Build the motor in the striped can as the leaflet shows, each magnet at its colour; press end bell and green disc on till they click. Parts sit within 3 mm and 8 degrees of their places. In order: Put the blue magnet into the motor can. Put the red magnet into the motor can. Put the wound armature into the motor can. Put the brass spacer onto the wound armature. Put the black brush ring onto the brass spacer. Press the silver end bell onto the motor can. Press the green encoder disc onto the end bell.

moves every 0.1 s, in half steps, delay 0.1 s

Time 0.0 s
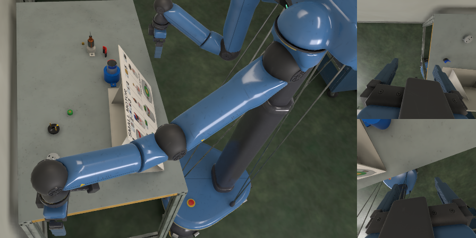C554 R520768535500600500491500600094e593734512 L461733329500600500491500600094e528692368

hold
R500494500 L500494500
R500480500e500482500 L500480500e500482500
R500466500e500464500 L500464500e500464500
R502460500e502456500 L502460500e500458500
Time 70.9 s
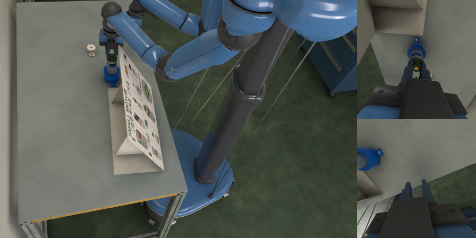C554 R494770552499600500500500600028e570725528 L473766511500600500400500494021e530713455

hold
L500496500
L500500500
L500512500
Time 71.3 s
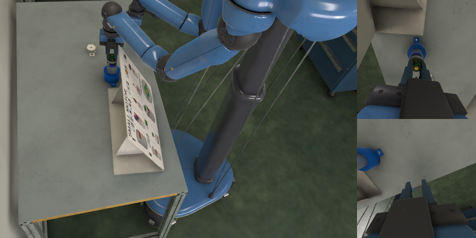C554 R494770552500600500500500600028e570725528 L473766511500600500400500494021e530713455

L502526500500500500517
L502520500
hold
hold
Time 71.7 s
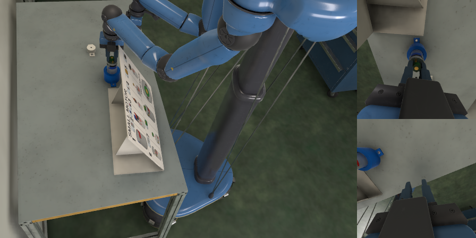C554 R494770552499600500500500600028e570725528 L473769511500600500400500494021e530713455

hold
hold
hold
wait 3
L500496500
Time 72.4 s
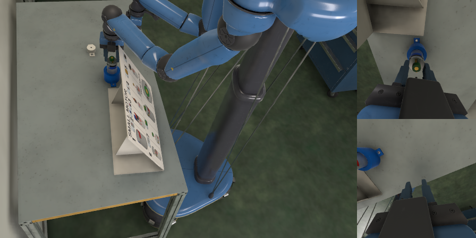C554 R494770552500600500500500600028e570725528 L473770511500600500400500494038e530713455

L500476500
L500456500
L498462498
L493476495
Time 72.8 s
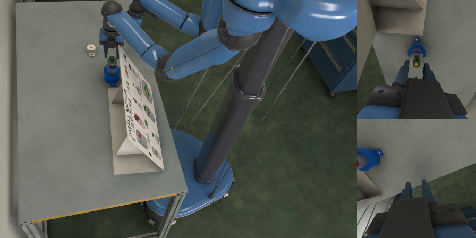C554 R494770552500600500500500600028e570725528 L473763511500600500400500494038e530713455

L482482488
L467482482
L448484470
L435488464
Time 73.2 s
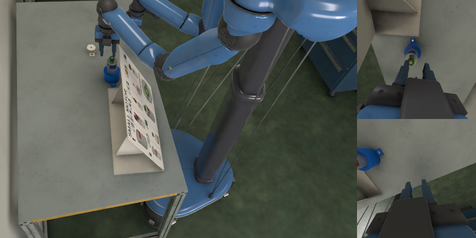C554 R494770552499600500500500600028e570725528 L468759508500600500400500494038e527711455

L443494467
L463498479
L483500490
hold
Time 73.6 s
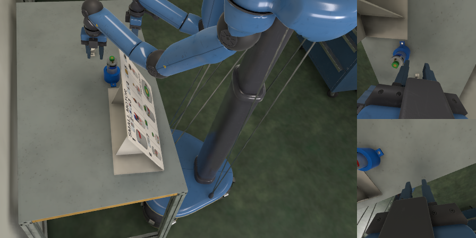C554 R494770552500600500500500600028e570725528 L457758502501600500400501494038e521708454

L502498500
hold
hold
hold
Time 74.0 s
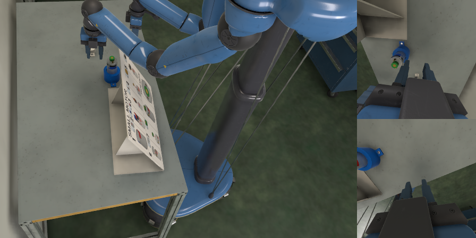C554 R494770552499600500500500600028e570725528 L457758502500600500400500494038e520708454

hold
hold
hold
hold
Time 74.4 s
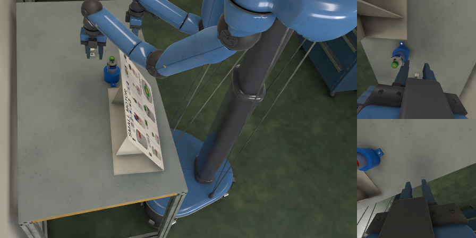C554 R494770552500600500500500600028e570725528 L457758502500600500400500494038e520708454

hold
hold
hold
hold
